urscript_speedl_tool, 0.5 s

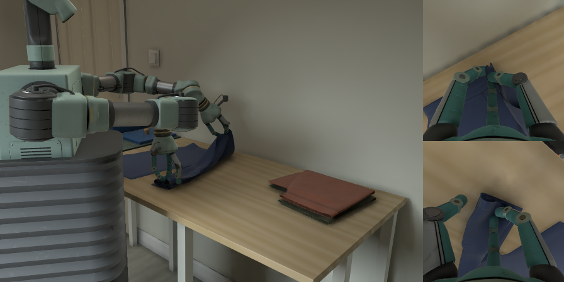R -150 485 1271, 8 99 -8, -72 11 68, 39, tips 0 -59 147, 10 6 147, -10 6 147. L 71 400 1600, 63 75 21, 62 -32 -72, 10, tips 0 -4 138, 12 -12 149, -13 -11 149. Base. Camera 519, 0 27 96, 100 -1 0

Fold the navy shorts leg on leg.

speedl(in_tool([0.001, 0.001, 0.009, 0.02, 0.01, 0.00]), a=5) # right
rq_move(184) # right
set_thumb([0.000, 0.000, 0.000]) # right
set_index([0.000, 0.000, 0.000]) # right
set_middle([0.000, 0.000, 0.000]) # right
speedl(in_tool([0.000, 0.000, 0.000, 0.00, 0.00, 0.00]), a=5) # left
rq_move(255) # left
set_thumb([0.000, 0.000, 0.000]) # left
set_index([0.000, 0.000, 0.000]) # left
set_middle([0.000, 0.000, 0.000]) # left
set_base([0.000, 0.000, 0.000])
